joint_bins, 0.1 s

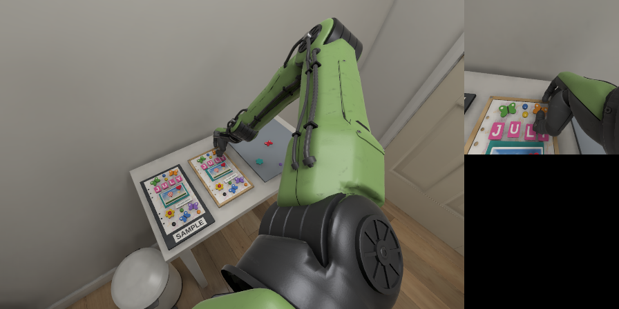R joints -54 115 104 -22 156, 482 -435 14, 18 29 -94, 81 -59 -3, 12, tips 17 28 107, 17 66 108, 7 43 74, -10 40 66. Torso joints 640. Base. Head -51 48. Camera 99 -61 585, 42 -52 -75, -78 -63 0

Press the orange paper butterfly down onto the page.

131 125 125 138 114 30 128 128 128 128 128 128 128 128 128 128 128 128 128 128 128 128 128 128
